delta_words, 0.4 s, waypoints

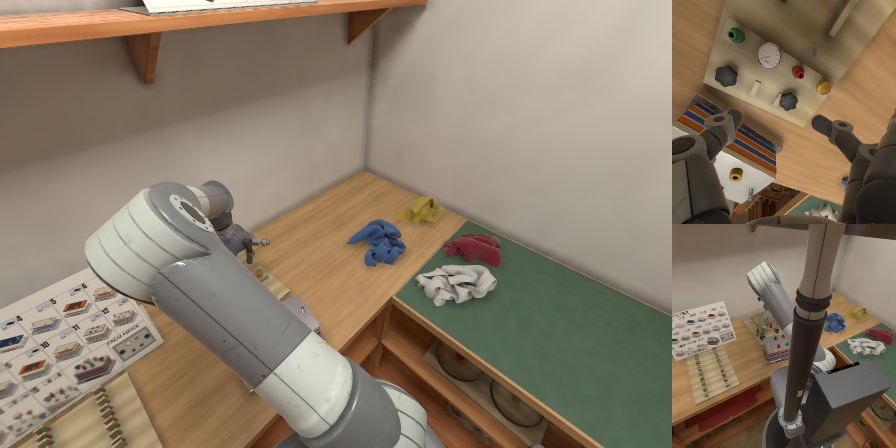R -291 694 572, 5 100 5, 25 -6 97, 83, tips 0 -63 176, 30 125 157, 0 44 174, -30 120 161. Base. Head -35 41. Camera 1719, 0 66 75, 100 0 0

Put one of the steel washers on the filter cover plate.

R left 43 down 49 away 66 tipnear 1 cw 21 tipleft 2 close 32t500516497i500500500m500482485r500505495 E500500
